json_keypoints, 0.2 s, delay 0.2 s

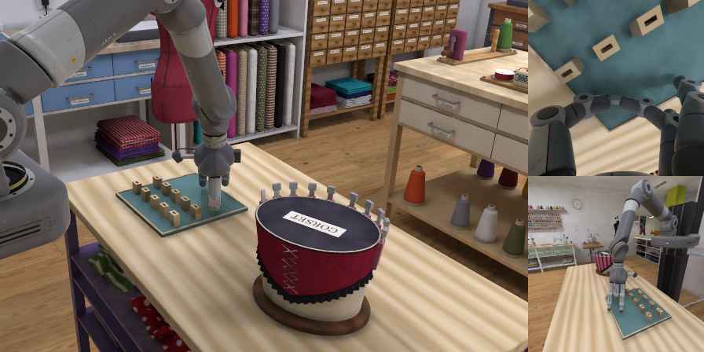R 657 179 805, 9 11 -99, 61 78 15, 11, tips 0 -19 157, 30 95 176, 0 15 159, -30 95 176. Base. Camera -201 -898 1520, 63 65 -42, 73 -68 4
{"arm": {"points": [645.4, 164.9, 923.7, 647.1, 166.5, 802.7, 666.1, 190.7, 807.3], "thumb": [0.0, -19.5, 157.3], "index": [30.3, 94.8, 176.5], "middle": [0.0, 14.9, 159.4], "ring": [-30.3, 95.3, 175.6]}, "base": [0.0, 0.0, 0.000]}

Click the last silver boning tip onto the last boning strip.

{"arm": {"points": [644.6, 165.0, 911.6, 650.3, 171.1, 791.5, 662.4, 186.7, 794.5], "thumb": [0.0, -15.5, 155.5], "index": [30.3, 94.4, 176.7], "middle": [0.0, 8.5, 156.6], "ring": [-30.3, 95.6, 175.3]}}
